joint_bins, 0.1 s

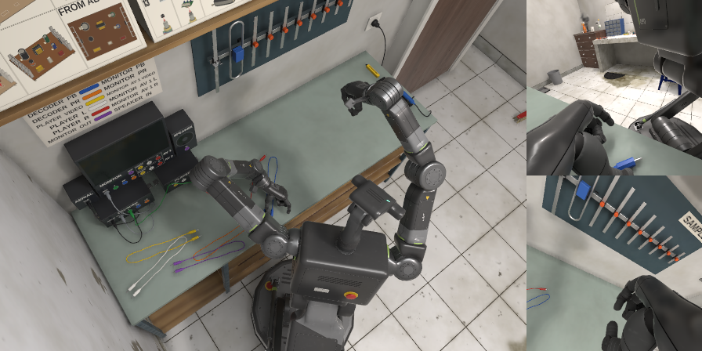R joints 149 0 -71 46 -83 99 -154, 500 59 527, 0 0 -100, 87 50 0, 8, tips 18 31 106, 18 64 108, 7 43 74, -10 40 66, -22 39 60. L joints -34 126 11 119 -11 51 92, 293 220 28, -48 -16 -86, -6 99 -15, 47, tips 15 -4 124, 15 -89 124, 7 -44 74, -10 -40 66, -21 -39 59. Torso joints 137. Base. Camera -344 288 1604, 45 1 -89, 15 -99 6

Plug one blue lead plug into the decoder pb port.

128 128 128 128 128 128 128 22 128 128 128 128 128 128 128 128 128 128 128 128 128 128 128 130 126 125 126 127 131 127 124 128 128 128 128 128 128 128 128 128 128 128 128 128 128 128 128 128 128 128
